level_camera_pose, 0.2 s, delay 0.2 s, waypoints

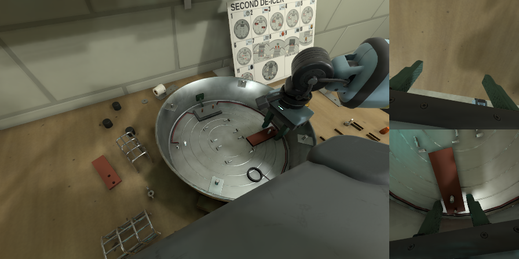R 242 395 309, -1 100 0, -44 0 90, 44. L -465 264 -58, 1 100 0, 90 -1 43, 110. Base. Head -26 52. Camera 413, 0 78 62, 100 0 0
R561599327499600500456500590044 L384566235501600500590499543110 B500500500 E500500

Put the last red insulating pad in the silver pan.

R548589324500600500425499566048 L384566235500600500590500543110
